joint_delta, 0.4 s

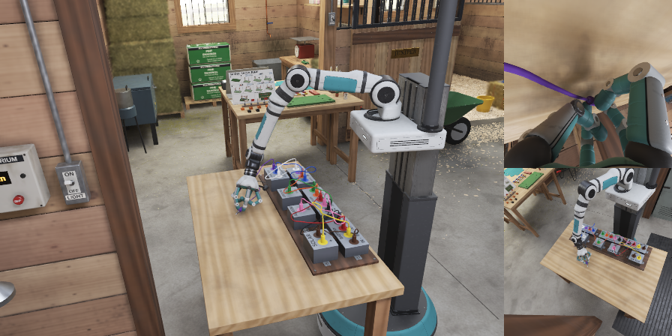R joints 10 74 82 -106 -37 41, 675 36 3, 28 53 -80, 37 71 60, 27, tips 0 28 100, 26 -8 108, 13 13 148, -12 13 147, -26 -8 108. Torso joints 882. Base. Camera 620 1524 891, 0 -91 -42, -100 2 -5

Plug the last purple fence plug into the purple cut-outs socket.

R475363649634587468485t500500500i500500500m486496494r514496494l500500500 B500500500
